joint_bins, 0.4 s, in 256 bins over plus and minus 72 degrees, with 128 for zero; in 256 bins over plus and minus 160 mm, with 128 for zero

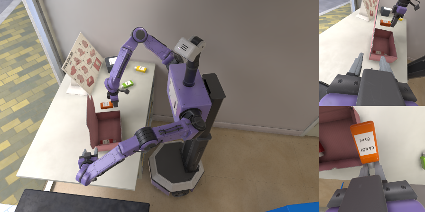R joints 132 24 34 106 -39 -61 66, 480 -154 126, -1 -1 -100, 3 -100 1, 20. L joints 113 16 -4 52 -160 105 24, 629 224 204, -1 -86 -50, -100 1 0, 50. Torso joints 831. Base. Camera 409 857 1394, -14 -60 -79, -98 17 5

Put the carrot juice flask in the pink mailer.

117 101 140 105 140 123 141 26 128 128 128 128 128 128 128 134 129 128 128 128
